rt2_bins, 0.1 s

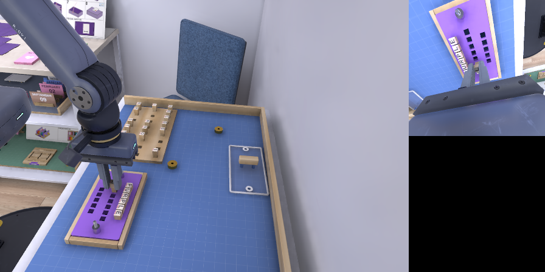R 482 -92 61, 0 0 -100, -100 0 0, 12. Base. Camera 689 -509 518, -4 80 -60, 100 8 5

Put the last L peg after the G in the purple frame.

0 128 128 125 128 128 128 255 128 128 128
